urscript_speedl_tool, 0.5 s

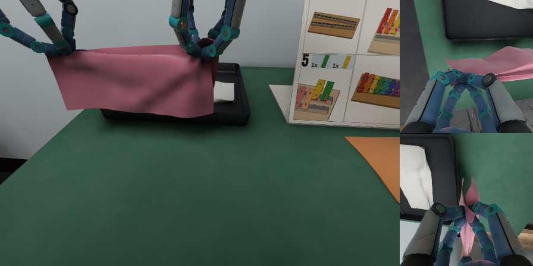R 3 61 244, -15 98 15, -75 -1 -66, 4, tips 0 -8 120, 8 0 120, 0 10 120, -8 0 119. L -189 61 259, 19 98 11, 75 -22 62, 2, tips 0 6 123, 9 0 121, 0 -10 121, -6 0 122. Base. Head 4 40. Camera 226, 0 64 77, 100 0 0

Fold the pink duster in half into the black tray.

speedl(in_tool([-0.064, -0.120, 0.010, 0.19, -0.19, -0.05]), a=5) # right
rq_move(255) # right
set_thumb([0.000, 0.000, 0.000]) # right
set_index([0.000, 0.000, 0.000]) # right
set_middle([0.000, 0.000, 0.000]) # right
set_ring([0.000, 0.000, 0.000]) # right
speedl(in_tool([0.067, 0.112, 0.022, -0.18, 0.18, 0.05]), a=5) # left
rq_move(255) # left
set_thumb([0.000, 0.000, 0.000]) # left
set_index([0.000, 0.000, 0.000]) # left
set_middle([0.000, 0.000, 0.000]) # left
set_ring([0.000, 0.000, 0.000]) # left
set_base([0.000, 0.000, 0.000])
set_head([0.00, 0.00])
